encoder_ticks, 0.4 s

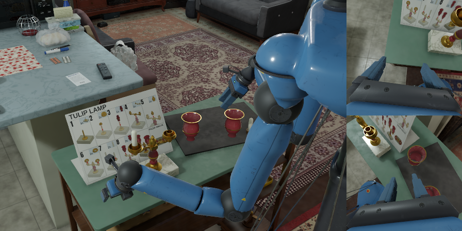R joints 25 -4 134 28 -108 131, 434 -262 975, 47 26 -84, 59 -80 8, 42. L joints 25 5 106 27 -88 133, 533 327 879, 51 -27 -82, -45 -89 2, 94. Torso joints 678. Base. Camera -125 999 1783, 46 -71 -54, -84 -55 0
2335,2006,3575,2364,818,3542,42,2330,2103,3258,2353,1043,3564,94,678,0,0,2048

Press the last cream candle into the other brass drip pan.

2526,1979,3501,2402,839,3395,42,2330,2102,3258,2352,1044,3564,94,678,0,0,2048
